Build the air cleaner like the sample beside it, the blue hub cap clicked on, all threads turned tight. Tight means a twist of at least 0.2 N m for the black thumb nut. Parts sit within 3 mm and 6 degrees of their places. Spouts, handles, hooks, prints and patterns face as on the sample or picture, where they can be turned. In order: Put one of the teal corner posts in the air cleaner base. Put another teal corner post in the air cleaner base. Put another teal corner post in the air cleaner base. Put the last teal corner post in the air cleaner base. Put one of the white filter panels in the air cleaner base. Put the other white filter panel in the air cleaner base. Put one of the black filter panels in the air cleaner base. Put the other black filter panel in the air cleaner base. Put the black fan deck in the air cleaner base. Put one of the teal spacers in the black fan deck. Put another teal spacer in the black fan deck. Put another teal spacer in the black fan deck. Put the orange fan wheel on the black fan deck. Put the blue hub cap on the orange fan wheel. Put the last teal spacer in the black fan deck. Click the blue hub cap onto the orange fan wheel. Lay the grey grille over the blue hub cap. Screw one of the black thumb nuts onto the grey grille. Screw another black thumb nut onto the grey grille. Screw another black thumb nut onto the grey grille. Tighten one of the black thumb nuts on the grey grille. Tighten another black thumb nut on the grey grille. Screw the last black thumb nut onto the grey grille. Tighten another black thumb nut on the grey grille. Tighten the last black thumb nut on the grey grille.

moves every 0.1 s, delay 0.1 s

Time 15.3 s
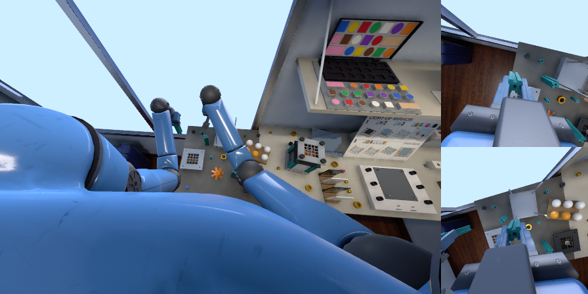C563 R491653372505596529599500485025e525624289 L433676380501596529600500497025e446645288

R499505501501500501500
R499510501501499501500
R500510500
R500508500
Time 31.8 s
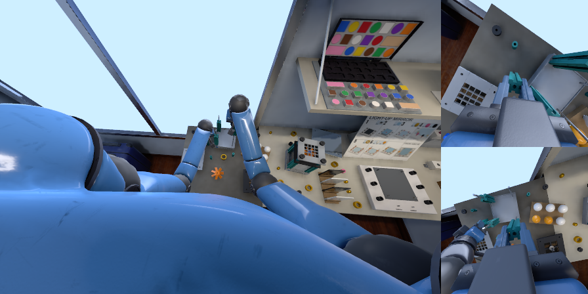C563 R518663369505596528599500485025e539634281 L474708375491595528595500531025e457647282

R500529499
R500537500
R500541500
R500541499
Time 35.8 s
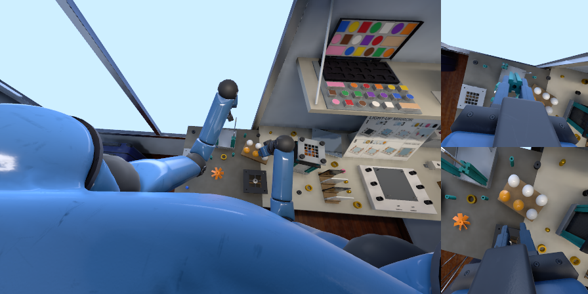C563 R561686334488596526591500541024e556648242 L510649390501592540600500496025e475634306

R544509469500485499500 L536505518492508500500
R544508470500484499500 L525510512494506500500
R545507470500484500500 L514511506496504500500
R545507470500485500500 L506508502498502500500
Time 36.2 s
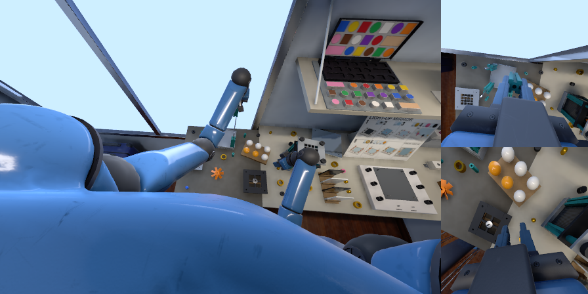C563 R581689321481595523579500561024e556649237 L521653396504595530599500487025e481626314

R546507471500485500500
R548506472500485499500
R548505473500485499500 L500500500
R549505473499485500500
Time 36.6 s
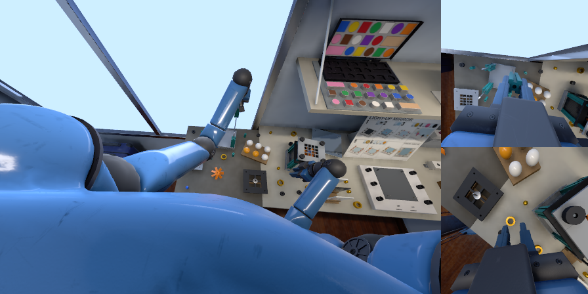C563 R602692309476595520563500577024e561648241 L522653396504595530599500486025e482626314

R550504474499485500500
R550504475499485499500
R550503475499485499500
R551502476499485499500
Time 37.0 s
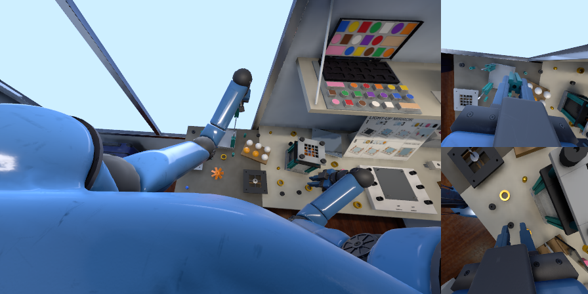C563 R624694297472595514544500590024e573646246 L522654396504595530599500486025e481626314

R551502477499485499500
R552502478499485499500
R552502479500485499500
R549503481500486499500
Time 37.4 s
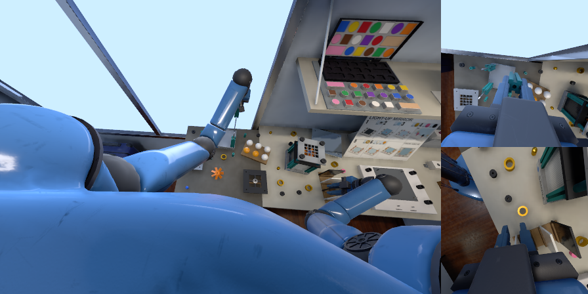C563 R646695288470595507523500597024e591640251 L522654396504595530599500486025e481626314

R544503483499488499500
R533503488499491498500
R522503493500494498500
R511502496500497499500
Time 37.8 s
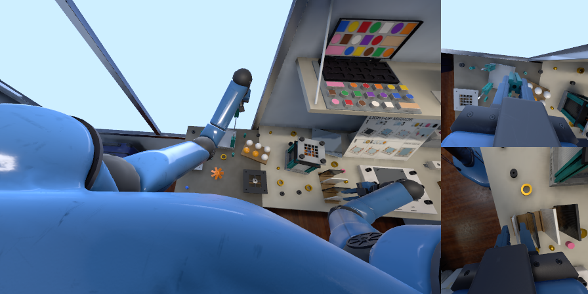C563 R661697282470595502509500600024e604632253 L522654396504595530599500486025e481626314

R504500499
hold
hold
hold
hold
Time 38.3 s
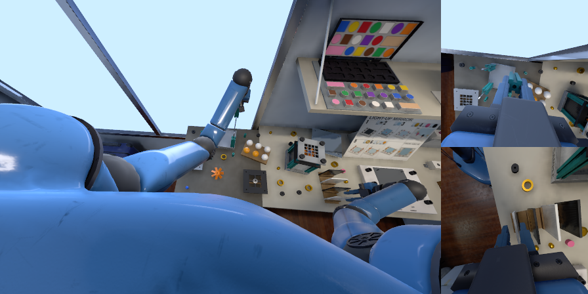C563 R663697282471596502508500600024e605631253 L522654396504595530599500486025e481626314

R499512500500499500500 L500504499
R498523501 L500509499
R498523501500499500500 L500510500
R500517501500499500476 L500508500
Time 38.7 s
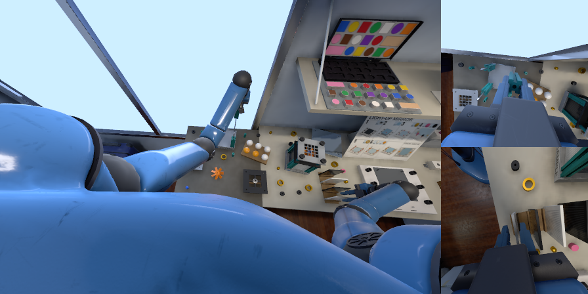C563 R662705282470596502506500600024e607630254 L522657396504595530599500486025e481627314

R500508501 L500508500
R500502500 L500508500
L499507499
L499506499
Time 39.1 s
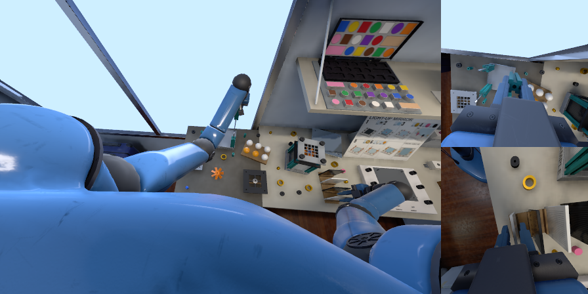C563 R662707282470596501506500600012e607629254 L522660396504595529599500486025e480628313

hold
hold
L500500500
hold
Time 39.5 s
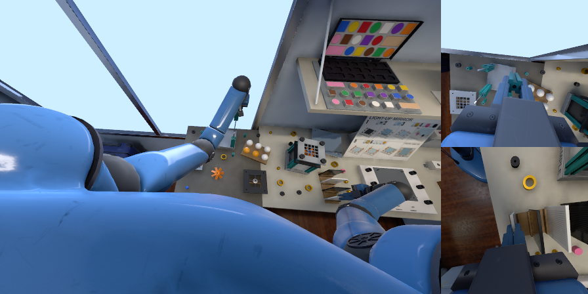C563 R662707282470596501506500600005e607629254 L522661396504595530599500486025e480628313

hold
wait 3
L500498500
hold
hold
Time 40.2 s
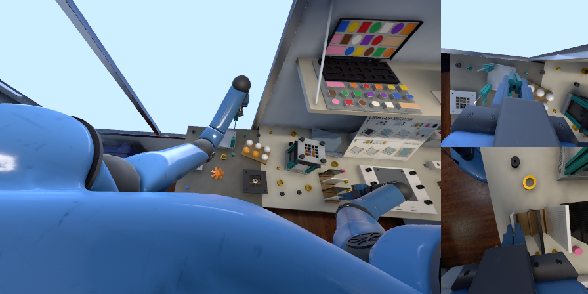C563 R662707282470596501506500600005e607629254 L522661396504595530599500486025e480628313

hold
L499508499
L499518499
L499530499
L499538500
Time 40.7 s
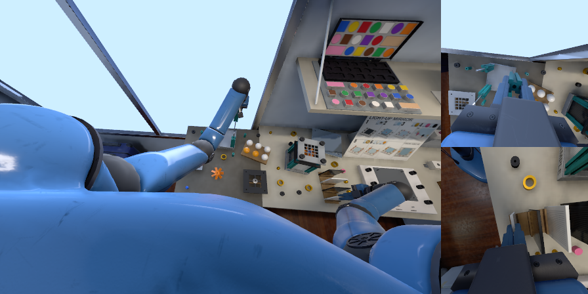C563 R662707282470596501506500600005e607629254 L522667396504595530599500486025e480629311

L499541499
L499541499
L499541499
L499540499
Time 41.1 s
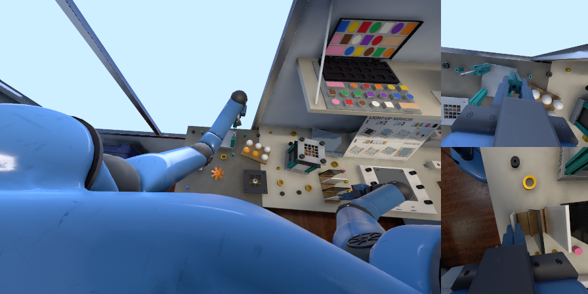C563 R662707282470596501506500600005e607629254 L522685396504595529599500486025e478631310

L499534499
L499525499
L499516499
L499509499
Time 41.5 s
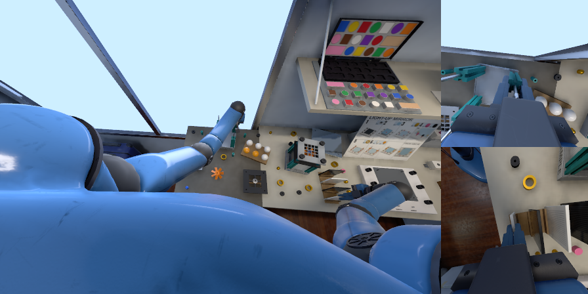C563 R662707282470596501506500600005e607629254 L522698396504595530599500486025e479630310

L499504500
L499502500
hold
hold
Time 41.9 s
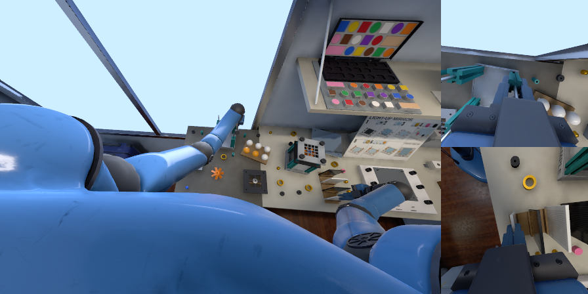C563 R662707282470596501506500600005e607629254 L522701396504595530599500486025e479630311

hold
L499500500499500500516
hold
hold
hold
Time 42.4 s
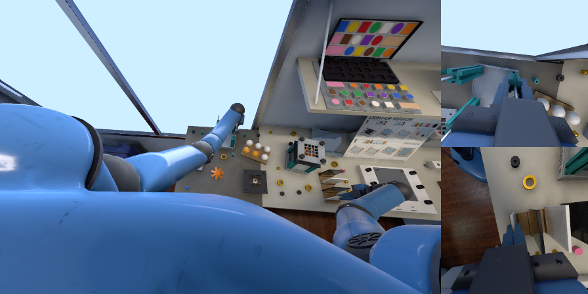C563 R662707282470596501506500600005e607629254 L522701396504596529599500486035e479629311

hold
hold
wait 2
R500494500 L500490500
R499488500 L500479500
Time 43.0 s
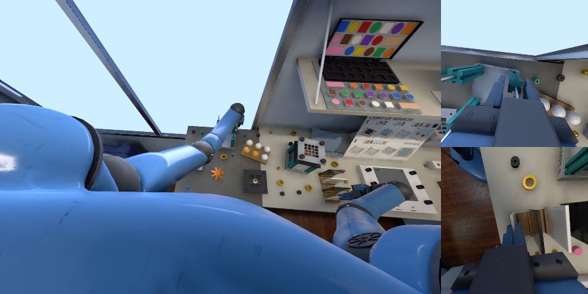C563 R662707282470596501506500600005e607630254 L522700396504596529599500486041e479630311

R499483500 L500470500
R498481497500501500500 L500463500
R491484484500503498500 L500459500
R480490472500505497500 L499460499
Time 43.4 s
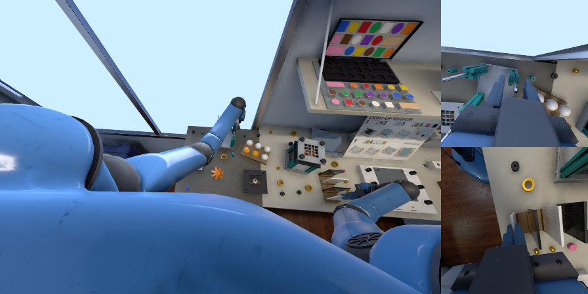C563 R662699281471596502507500600005e602634251 L522686396504596529599500486041e479630310

R465494476500507497500 L494463494500505500500
R453495488499507497500 L487468488500511500500
R448497504499507498500 L475479480500514500500
R447498517500507499500 L466489473500515500500
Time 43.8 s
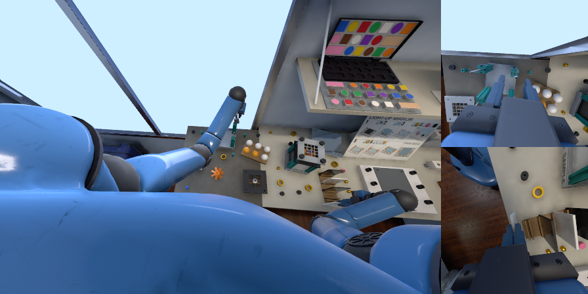C563 R645697274477597504517500599005e581644244 L518671393508595529597500476041e474634306

R449498525500506501500 L463499469500516500500
R451499528500505502500 L463505468500516501500
R453499530501504503500 L464510467499516501500
R454498530502503504500 L464512467499516500500
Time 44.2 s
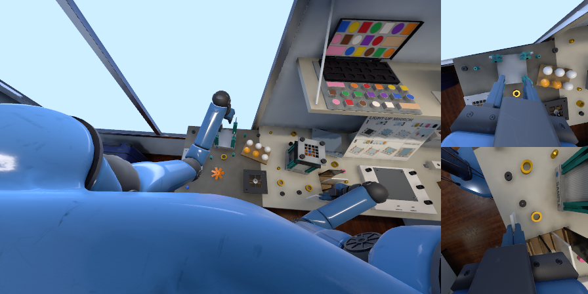C563 R623696284477597506526501597005e567648241 L502670378514595526588500453041e463643292

R453497532502502505500 L464513468500516500500
R453496533502501506500 L464513469500516500500
R454495533502500506500 L464514469499516500500
R454495532502500505500 L464515469500516500500
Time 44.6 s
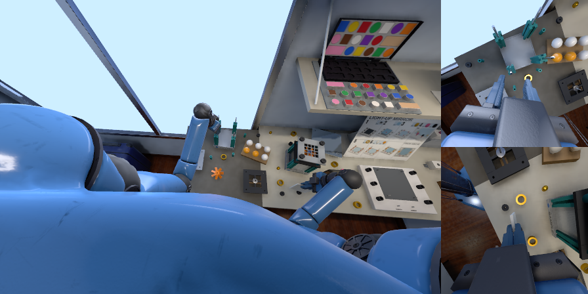C563 R603694298470595508528500596005e561648240 L487676364520595522574500433041e454648277

R454494532502499504500 L464516469500516501500
R454493532501497504500 L465516469500516501500
R454492531501496503500 L465516468500516500500
R454490530501495501500 L466516469499515500500
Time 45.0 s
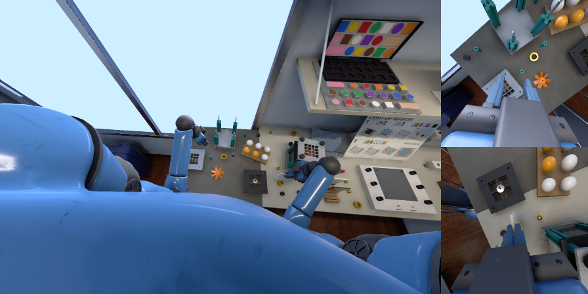C563 R582692311465593509525501597005e559648241 L471683350525595516555500417041e451649262

R454489529500494500500 L472513475499513501500
R453489528500494499500 L479510482500510501500
R452488526500494497500 L489506490
R454487523500493496500
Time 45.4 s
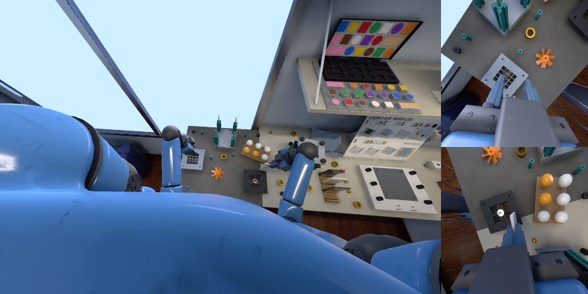C563 R561687323466594505517500599005e558648246 L460688340527596512540500408041e452648255

R461490516500494497500
R468493508500496498500
R471492501500497502500 L500499500
R468489498501498507500
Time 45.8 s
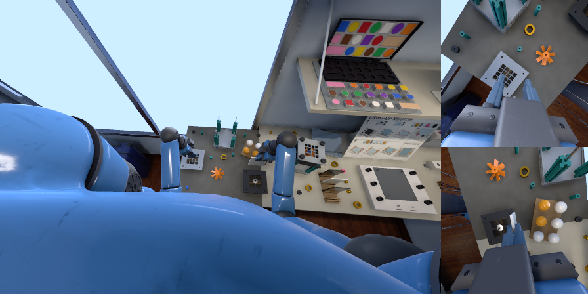C563 R545683328470595503509500600005e556647249 L460688340527596512540500408041e452648255

R459486499501499511500
R451483502501499512500
R450480508501499509500
R452477515501499506500
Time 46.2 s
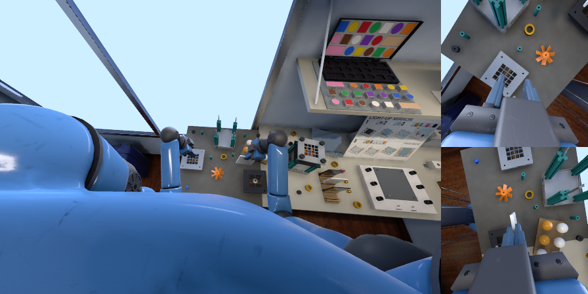C563 R526677328456590503507500600005e554647251 L460688340527596512540500408041e451648255

R457475524500500501500
R463474530500500497500
R470473535500501495500
R477473539499502493500
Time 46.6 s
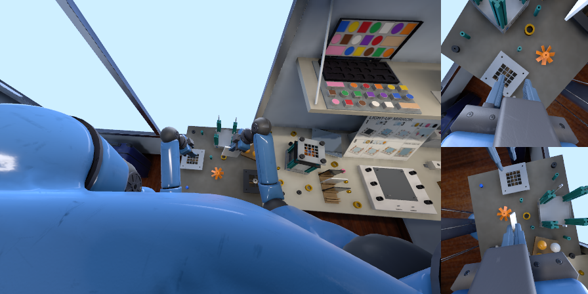C563 R508666339457590503507500600005e547642268 L460688340527596512540500408041e452648255

R484474543499502492500
R489475545500502493500
R493478545500503495500
R498484542500503496500
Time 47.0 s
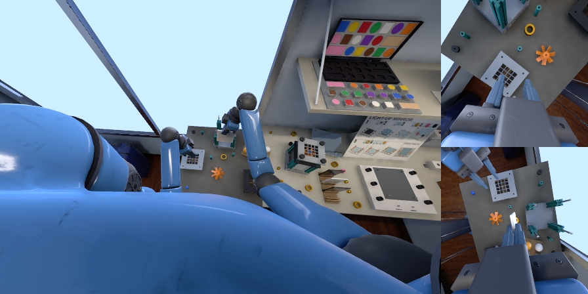C563 R501655358467594503510500600005e540630288 L460688340527596512540500408041e452648255

R501495529500502497500
R503504516501502498500
R502506506
R501503500
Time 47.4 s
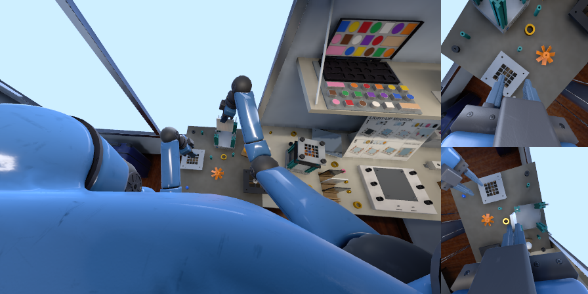C563 R501653369471596504513500599005e538624294 L460688340527596512540500408041e452648255

R501501498500500500500
hold
hold
hold
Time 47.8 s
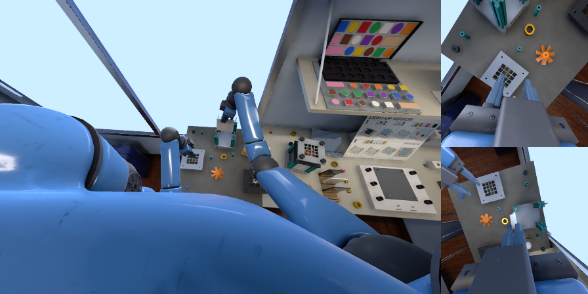C563 R501654369471596504513500599005e538624294 L460688340527596512540500408041e452648255

hold
R500504502
R501511504500501500500
R501525503
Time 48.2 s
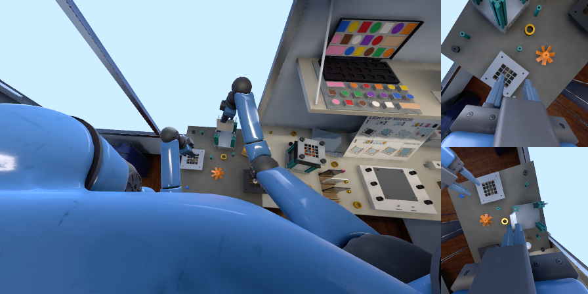C563 R501655370471596504513500599005e538624294 L460688340527596512540500408041e452648255

R500537501
R500537500
R500528500
R500517499
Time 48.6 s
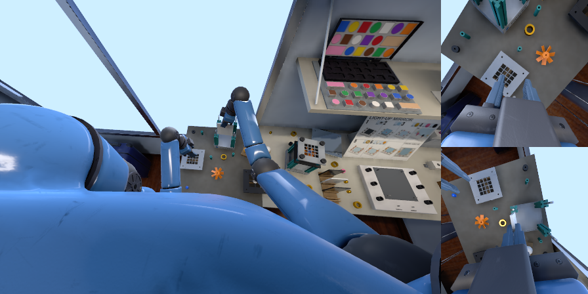C563 R501670370471596504514500599005e539627292 L460688340527596512540500408041e452648255

R500508499
R500504500
R500504500
hold
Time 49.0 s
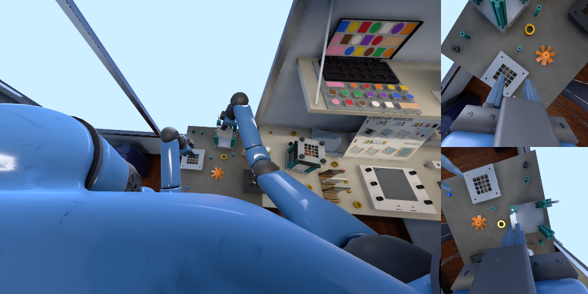C563 R501674371471596504514500599005e539627291 L460688340527596512540500408041e452648255

hold
hold
R500507500
R500516500
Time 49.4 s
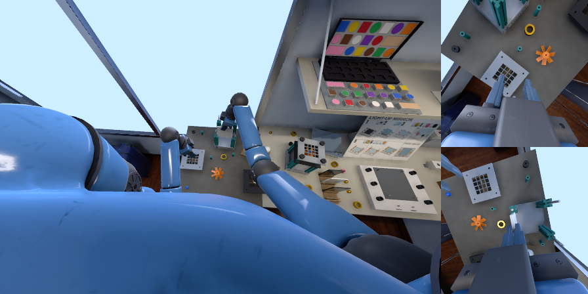C563 R501675371471596504514500599005e539627291 L460688340527596512540500408041e452648255

R500525499
R500532500
R500535500
R500533500
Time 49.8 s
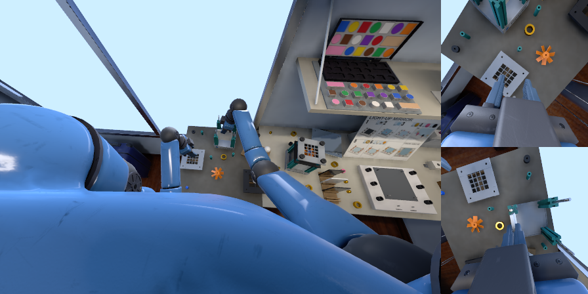C563 R501687371471596504514500599005e539627291 L460688340527596512540500408041e452648255

R500530500
R500524499
R500516500
R500509500
